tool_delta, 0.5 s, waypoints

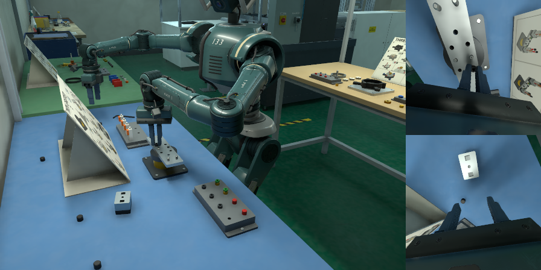R -478 450 1357, 0 100 -1, 9 1 100, 58. L -155 470 972, 0 100 0, -100 0 0, 11. Base. Camera 556, 0 42 91, 100 -1 0

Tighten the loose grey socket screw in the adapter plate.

R500500500 L500500500500500580489 B500500500
